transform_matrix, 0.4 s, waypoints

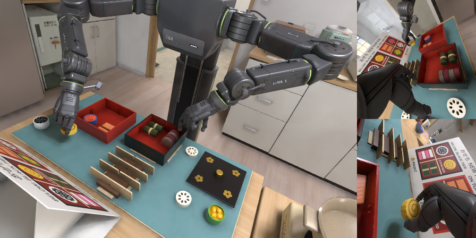R 608 -122 805, 18 -19 -96, 72 69 0, 28, tips 13 10 104, 13 65 105, 5 37 58, -9 34 52, -18 34 47. L 418 225 871, 0 0 -100, -62 79 0, 43, tips 13 -1 104, 13 -77 106, 5 -37 62, -9 -33 55, -18 -33 50. Base. Camera 927 381 1281, -75 -31 -59, -48 86 17
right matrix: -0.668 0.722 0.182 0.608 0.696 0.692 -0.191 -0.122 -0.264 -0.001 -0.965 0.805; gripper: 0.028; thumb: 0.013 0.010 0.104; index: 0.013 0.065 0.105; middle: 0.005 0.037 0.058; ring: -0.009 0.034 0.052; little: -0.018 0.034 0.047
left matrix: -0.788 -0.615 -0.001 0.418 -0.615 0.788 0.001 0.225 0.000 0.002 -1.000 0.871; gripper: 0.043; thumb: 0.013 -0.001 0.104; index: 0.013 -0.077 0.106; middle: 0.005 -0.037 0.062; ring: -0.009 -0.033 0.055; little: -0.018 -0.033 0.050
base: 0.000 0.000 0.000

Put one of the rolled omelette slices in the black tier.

right matrix: -0.689 0.702 0.182 0.510 0.678 0.713 -0.180 0.001 -0.256 -0.001 -0.967 0.863; gripper: 0.013; thumb: 0.013 0.013 0.104; index: 0.013 0.062 0.105
left matrix: -0.794 -0.608 0.001 0.418 -0.608 0.794 -0.005 0.225 0.002 -0.005 -1.000 0.872; thumb: 0.013 -0.002 0.104; index: 0.013 -0.076 0.105; little: -0.018 -0.033 0.049
base: 0.000 0.000 -0.001
